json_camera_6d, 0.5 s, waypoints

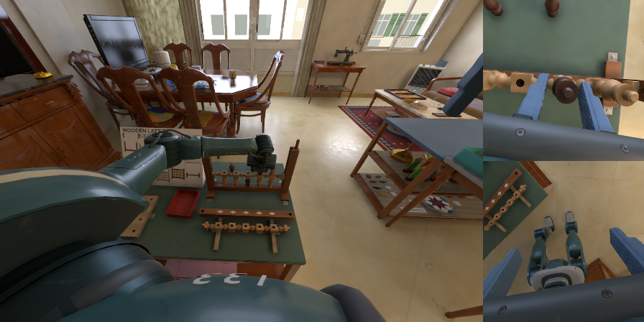R 306 -47 166, 0 76 65, 86 33 -39, 110. L 86 38 728, 6 42 90, 98 13 -13, 38. Base. Head 31 41. Camera 662, 0 -76 -65
{"right": {"position": [0.306, -0.047, 0.166], "rotation": [0.515, -0.557, 0.651, 0.857, 0.335, -0.391], "gripper": 0.110}, "left": {"position": [0.086, 0.038, 0.728], "rotation": [0.169, -0.897, 0.408, 0.984, 0.127, -0.127], "gripper": 0.038}, "base": [0.000, 0.000, 0.000], "head": [0.541, 0.707]}

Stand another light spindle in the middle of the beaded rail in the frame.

{"right": {"position": [0.306, -0.046, 0.166], "rotation": [0.515, -0.557, 0.651, 0.857, 0.335, -0.391], "gripper": 0.110}, "left": {"position": [0.029, 0.051, 0.659], "rotation": [-0.008, -0.912, 0.411, 1.000, 0.000, 0.019], "gripper": 0.038}, "base": [0.000, 0.000, 0.000], "head": [0.540, 0.707]}
